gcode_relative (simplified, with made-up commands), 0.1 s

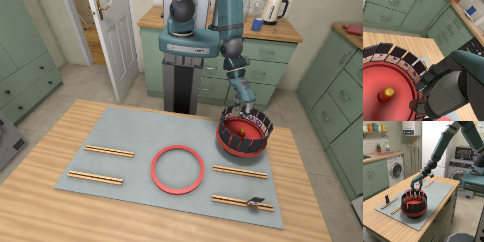R 456 302 1014, 0 3 -100, 84 55 2, 18, tips 15 31 124, 21 63 126, 4 63 125. Base. Camera 1002 129 1479, -69 -7 -72, -15 99 5

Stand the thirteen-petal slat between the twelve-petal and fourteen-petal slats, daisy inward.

G91 G1 X22.7 Y5.6 Z-1.2 A1.3 B0.3 C-3.0 S17.6
